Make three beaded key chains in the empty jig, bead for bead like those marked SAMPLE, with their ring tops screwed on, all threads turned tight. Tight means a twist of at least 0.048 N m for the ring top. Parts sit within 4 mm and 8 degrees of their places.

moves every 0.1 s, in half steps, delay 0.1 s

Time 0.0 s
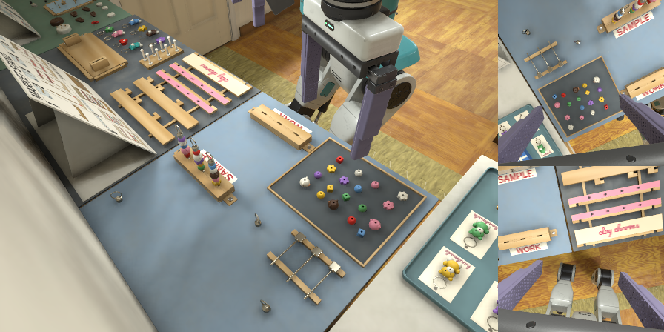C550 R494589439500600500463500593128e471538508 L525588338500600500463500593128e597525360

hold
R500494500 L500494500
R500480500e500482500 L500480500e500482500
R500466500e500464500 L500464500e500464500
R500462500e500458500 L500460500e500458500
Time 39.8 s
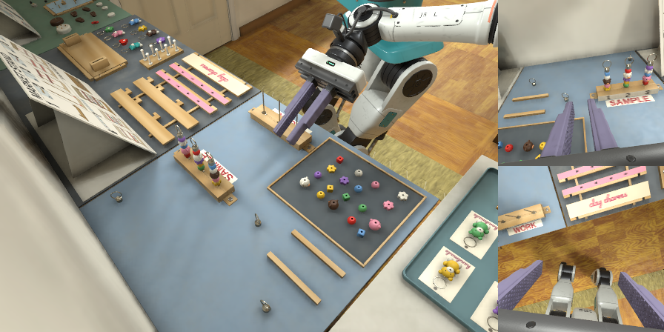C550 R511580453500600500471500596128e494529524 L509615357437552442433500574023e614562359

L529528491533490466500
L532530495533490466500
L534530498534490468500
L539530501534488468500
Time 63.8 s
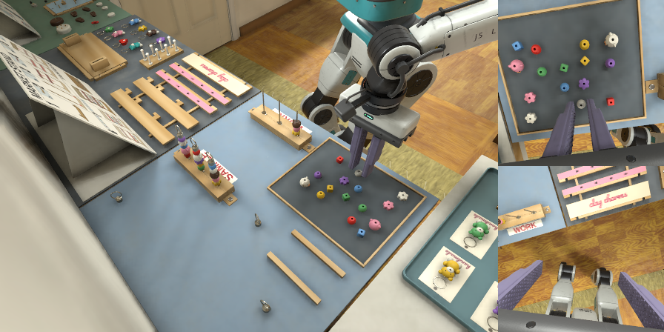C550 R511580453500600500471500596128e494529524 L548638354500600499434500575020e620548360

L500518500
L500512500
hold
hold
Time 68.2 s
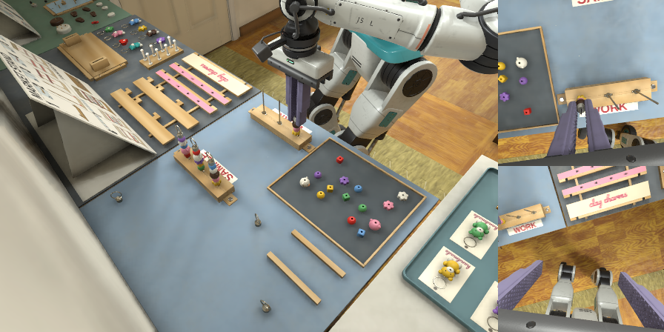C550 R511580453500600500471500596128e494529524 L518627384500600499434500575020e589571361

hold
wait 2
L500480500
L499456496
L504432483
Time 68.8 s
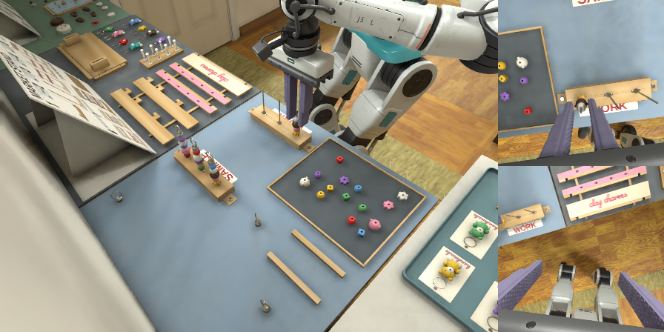C550 R511580453500600500471500596128e494529524 L518625384500600499434500575025e589570361

L514424462500498500491
L525456431500490500500
L534500406500484500500
L538530397502484500500
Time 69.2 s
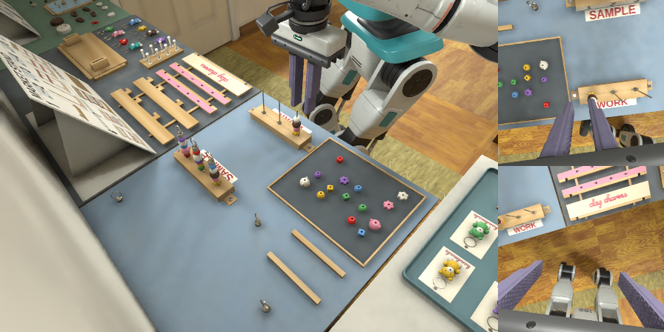C550 R511580453500600500471500596128e494529524 L521612375499600499432500573025e592565359

L537538395500486500500
L535540395498486500500
L536540397498484500500
L538542397498484500500
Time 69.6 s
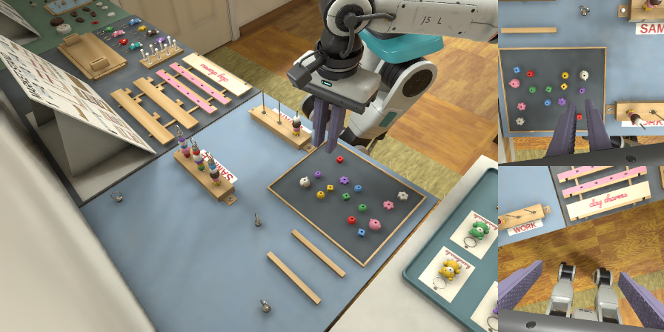C550 R511580453500600500471500596128e494529525 L530621349500600500423500564016e606560358

L536540397498486500500
L534538400498488500500
L532538408498488500500
L523530431498490500500
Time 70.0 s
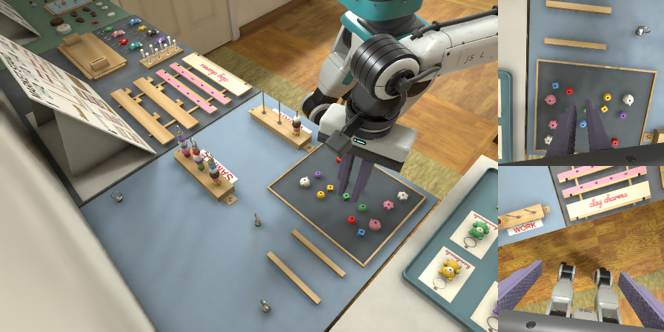C550 R511580453500600500471500596128e494529525 L538630327500600500416499555016e607560358

L514518456498494498500
L507508478498496498500
L501502494
hold
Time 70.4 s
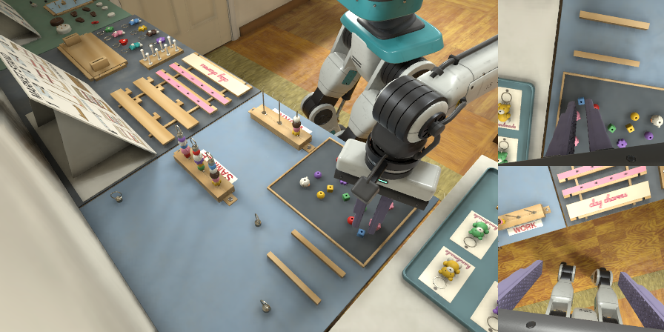C550 R511580453500600500471500596128e494529524 L542633318500600500414500551016e605562358

hold
hold
hold
L500514500
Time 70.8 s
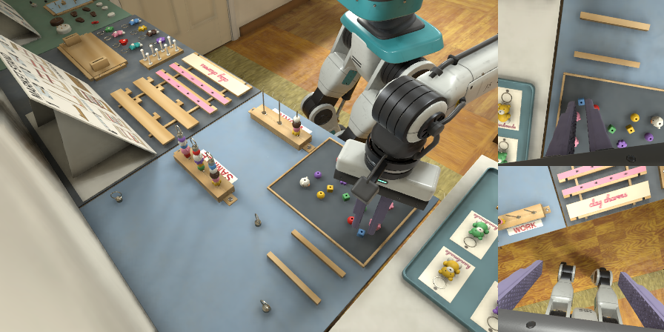C550 R511580453500600500471500596128e494529524 L541633318500600500414500551016e605562358

L500528500502502500500
L500530500
L500524500
L500520502
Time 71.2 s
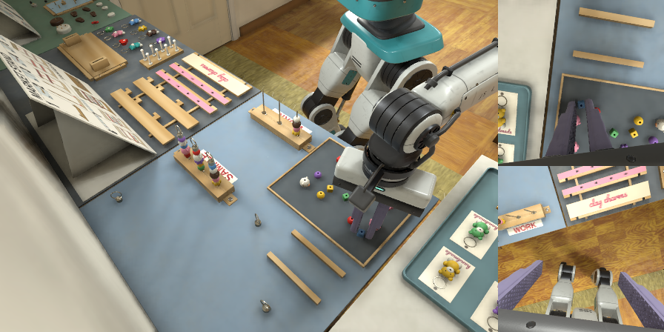C550 R511580453500600500471500596128e494529524 L541638318500600501414500552016e604563359

L500518502
L500512500e502492500
Le502494500
hold
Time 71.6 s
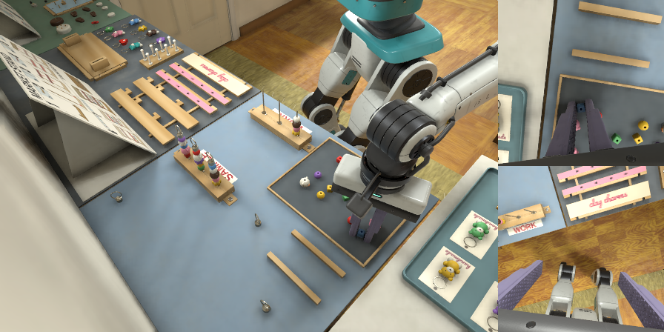C550 R511580453500600500471500596128e494529524 L541641318500600500414500552016e604564359

L498500500500500500493
hold
L500500500
L500500500500500500497
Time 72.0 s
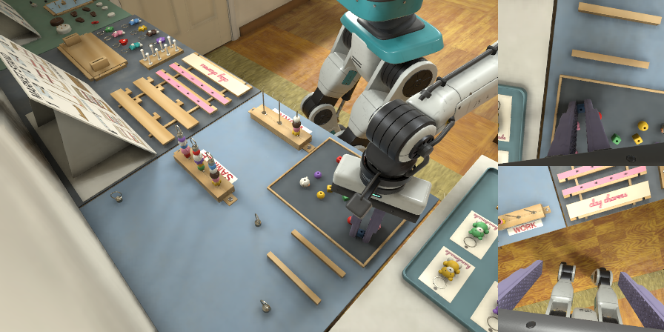C550 R511580453500600500471500596128e494529524 L541641319500600500414500552011e604564359

hold
L500500500500500500497
L500500500500500500497
L500500500500500500497
L500500500500500500497
L500496500500500500497
L498478502500500500497
L496456511500500500497
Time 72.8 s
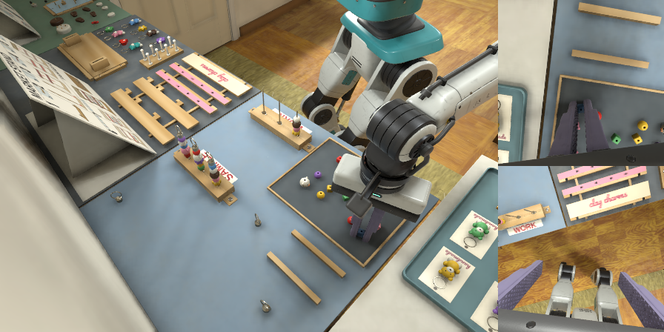C550 R511580453500600500471500596128e494529524 L541640319500600500414500552011e604564359

L485442540500504500497
L473438572500510500497
L465448596500512500497
L459464608502512500497
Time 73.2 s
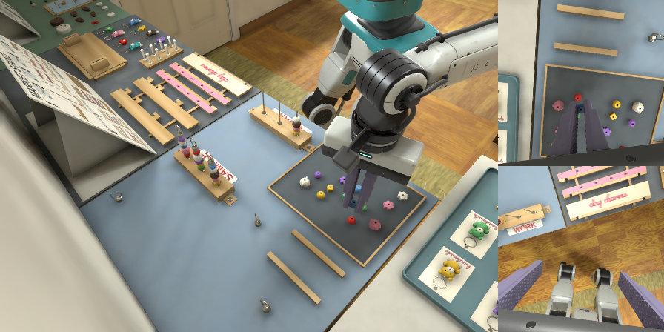C550 R511580453500600500471500596128e494529524 L537628330500600500417500556011e606560358

L457474615502514500497
L455476615502514500497
L457474615502514500497
L457474615502514500497e453520502
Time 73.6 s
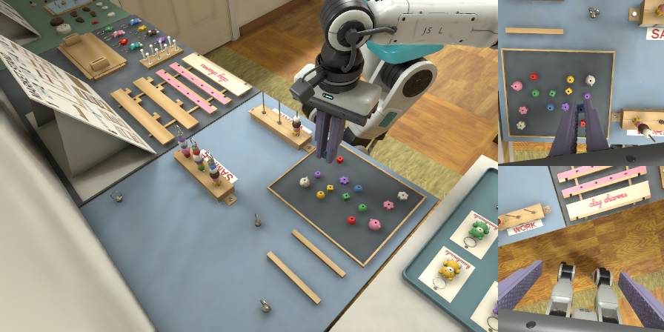C550 R511580453500600500471500596128e494529524 L527622355500600499423500564011e603562358

L458476610502514500497e444518505
L460478604502512500497
L469482581502508500497
L479488552502506500497
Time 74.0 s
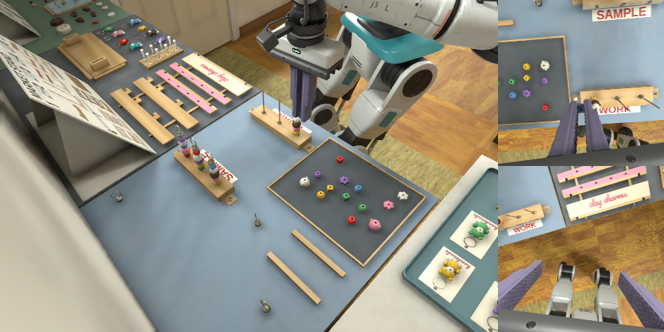C550 R511580453500600500471500596128e494529524 L519616378500600499430500571011e591566359

L491494525502504502504
L497498507
hold
hold
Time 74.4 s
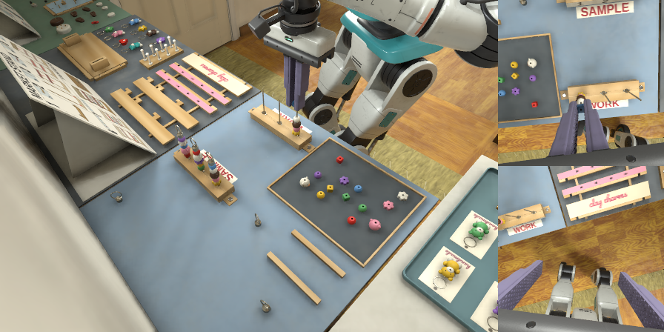C550 R511580453500600500471500596128e494529524 L517615383500600500431499572011e586568360

L505510503500500498500
L507520505
L505518503
L504514501
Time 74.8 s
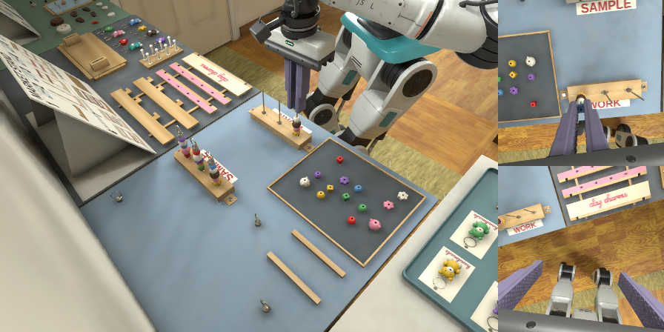C550 R511580453500600500471500596128e494529524 L518618384500600500431500572011e587568361

L502512502
L500510500
L500506500
hold
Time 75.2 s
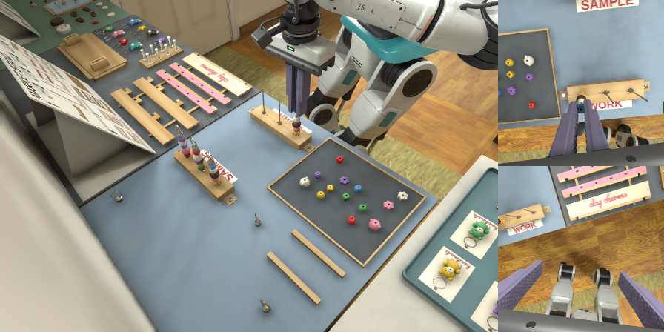C550 R511580453500600500471500596128e494529524 L518620384500600500431500572011e588569361

hold
L500508500
L500516500
L500516500
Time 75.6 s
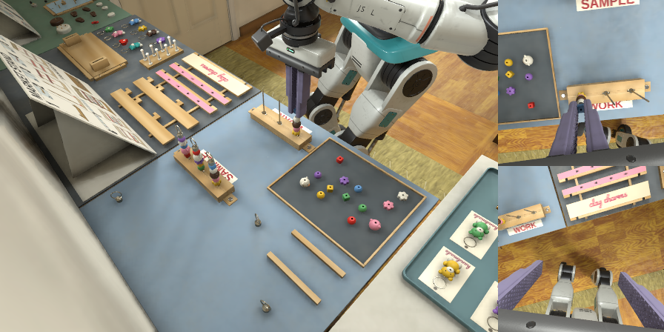C550 R511580453500600500471500596128e494529524 L518621384500600500431500572011e588569361

L500512500500498500511
L500508500
L500502500500500500500
hold
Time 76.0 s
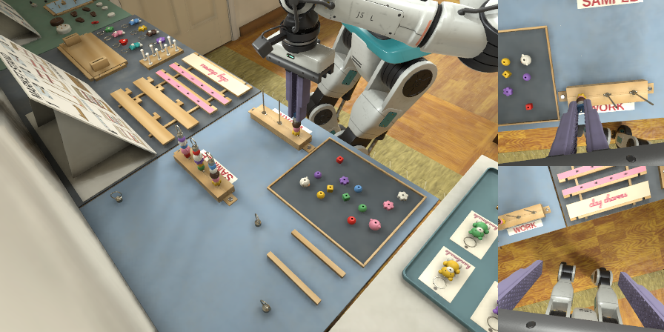C550 R511580453500600500471500596128e494529524 L518624384501600500430500572011e588570361

L498500500
hold
L500500500
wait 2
L502482498
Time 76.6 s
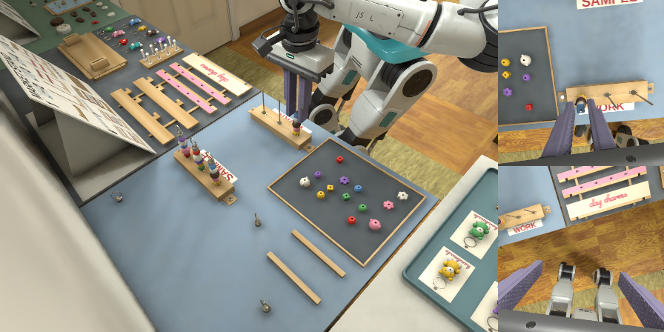C550 R511580453500600500471500596128e494529524 L518624384501600500431500572022e588570361

L504464491
L519458465
L534466435500502500500
L544488416
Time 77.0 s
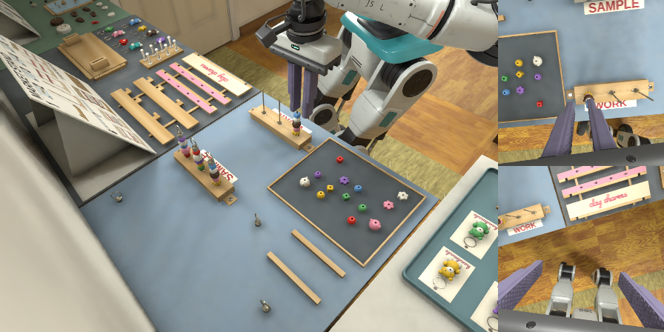C550 R511580453500600500471500596128e494529524 L521616378500600500431500572022e590567360

L549514409500502500500
L550524404500502500500
L550526404500504500500
L550532404
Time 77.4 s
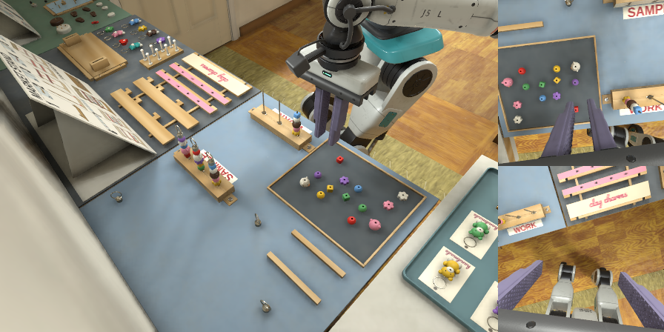C550 R511580453500600500471500596128e494529524 L532619358500600501432500574022e605560358

L546538407498502500500
L544544414
L538546426498502500500
L529538446
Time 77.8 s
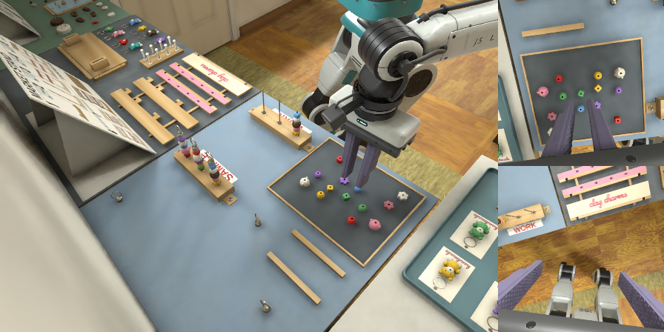C550 R511580453500600500471500596128e494529524 L542628338500600501434500575022e613555359

L519528467
L509514484
hold
hold
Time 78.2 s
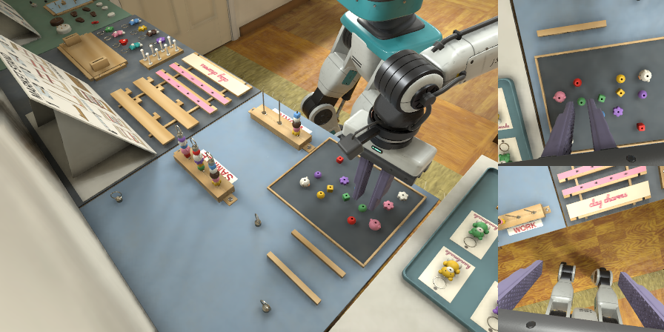C550 R511580453500600500471500596128e494529524 L545633332500600500434500575022e614554359

hold
hold
L500514500
L500528500
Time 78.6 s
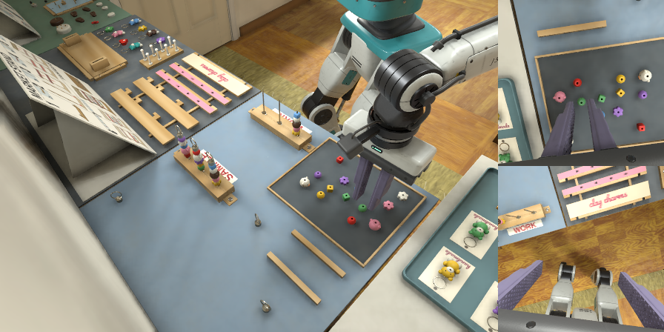C550 R511580453500600500471500596128e494529524 L545633332500600500434500575022e614554359

L500530502502502500500
L500524500
L500520500
L500518500
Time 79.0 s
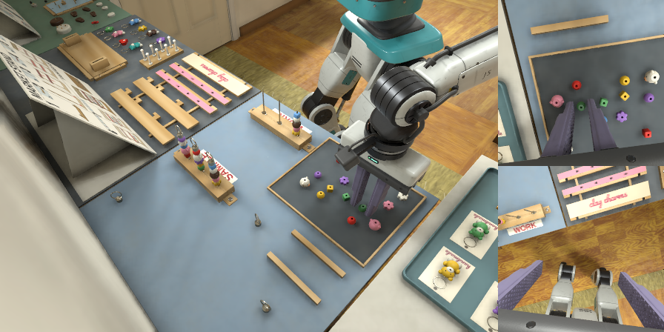C550 R511580453500600500471500596128e494529524 L545639332500600501435499576022e613556359

L500512500
hold
hold
L500500500500500500488
hold
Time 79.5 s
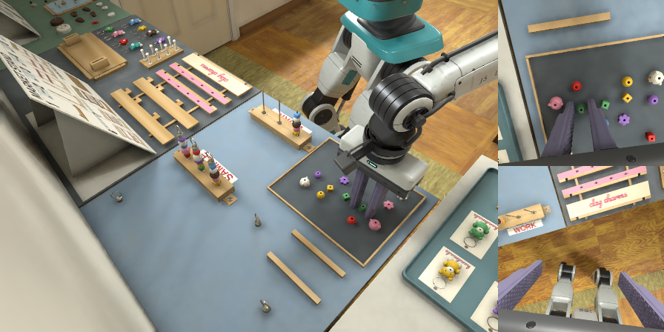C550 R511580453500600500471500596128e494529524 L545641332500600501435500576022e613557359

hold
hold
hold
L500498500500500500495
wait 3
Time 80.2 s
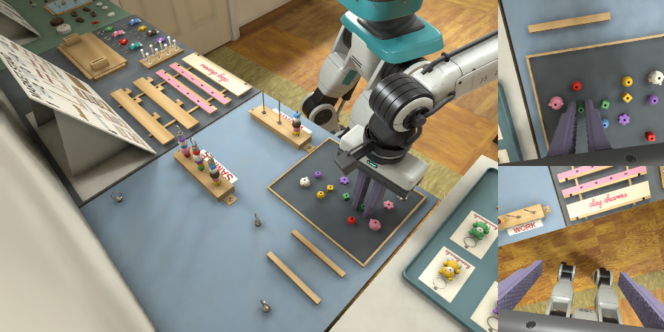C550 R511580453500600500471500596128e494529524 L545641332500600501435500576014e613557359

L495484505
L491466514
L478452538
L463446562
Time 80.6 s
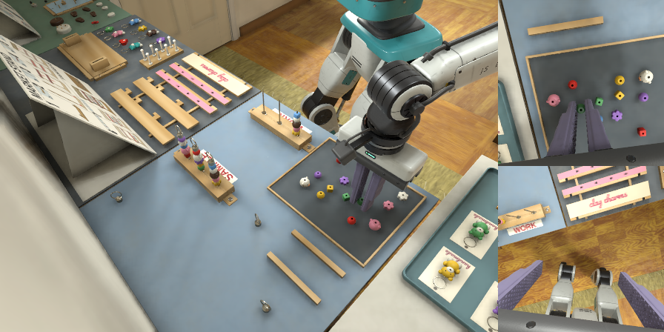C550 R511580453500600500471500596128e494529524 L543635336500600500435500576014e613555359

L452450577500500498500
L450456585
L446458588e458522497
L446458588
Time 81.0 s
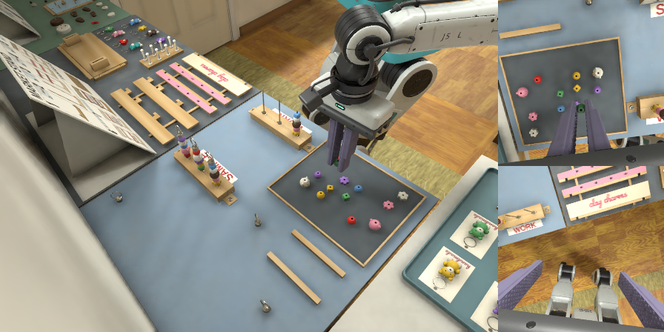C550 R511580453500600500471500596128e494529524 L533625352500600499435501576014e609559358

L446456588
L446458588
L446464588
L445472591e421514512
